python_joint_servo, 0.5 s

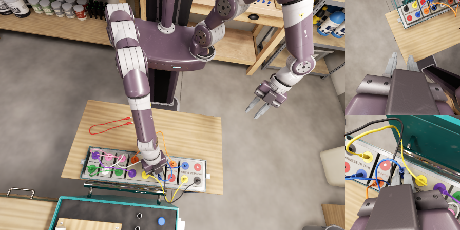R joints -20 74 -9 76 -156 -13 146, 629 45 68, 40 24 -88, 53 -85 1, 11. L joints 47 17 1 117 -142 -46 73, 384 386 296, 38 -25 -89, -56 -83 -1, 30. Torso joints 810. Base. Camera 706 28 873, -42 6 -90, -8 99 11
right.servo_j([-0.356, 1.289, -0.160, 1.324, -2.730, -0.226, 2.555])
right.gripper.move(0.011)
left.servo_j([0.812, 0.304, 0.013, 2.043, -2.483, -0.808, 1.266])
left.gripper.move(0.030)
torso.move(0.810)
base.move(0.000, 0.000, 0.000)

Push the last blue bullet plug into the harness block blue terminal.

right.servo_j([-0.355, 1.299, -0.157, 1.317, -2.725, -0.223, 2.549])
right.gripper.move(0.000)
left.servo_j([0.810, 0.305, 0.013, 2.041, -2.484, -0.807, 1.269])
